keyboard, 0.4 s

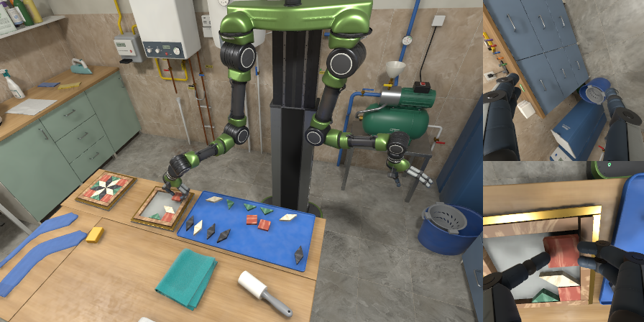R -409 984 916, 0 100 -1, 95 0 -30, 36, tips 0 -27 129, 12 27 131, -12 27 131. L 687 922 849, 59 71 -38, -39 66 64, 126, tips 0 75 145, 12 -74 147, -12 -74 147. Base. Camera 1874, -6 65 76, 100 9 0

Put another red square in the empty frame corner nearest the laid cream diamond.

R> d1 f6 x15
